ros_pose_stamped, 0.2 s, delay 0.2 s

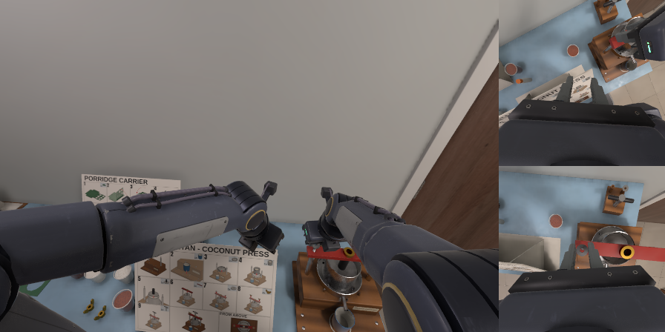R 444 -149 263, 34 6 -94, 17 -98 0, 23. L 389 2 321, 33 -20 -92, -52 -85 0, 34. Base. Camera 59 9 802, 80 8 -59, 10 -100 0
right_pose: {position: {x: 0.4435, y: -0.1494, z: 0.2631}, orientation: {x: -0.981, y: -0.087, z: -0.174, w: 0.013}}
right_gripper: {position: 0.0227}
left_pose: {position: {x: 0.3889, y: 0.0016, z: 0.3209}, orientation: {x: 0.944, y: -0.267, z: 0.189, w: 0.055}}
left_gripper: {position: 0.0338}
base: {forward: 0.0000, left: 0.0000, turn_left: 0.000}

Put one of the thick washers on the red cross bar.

right_pose: {position: {x: 0.4443, y: -0.1498, z: 0.2536}, orientation: {x: -0.981, y: -0.086, z: -0.173, w: 0.018}}
right_gripper: {position: 0.0138}
left_pose: {position: {x: 0.3883, y: 0.0015, z: 0.3211}, orientation: {x: 0.944, y: -0.267, z: 0.189, w: 0.055}}
base: {forward: -0.0001, left: 0.0000, turn_left: 0.000}
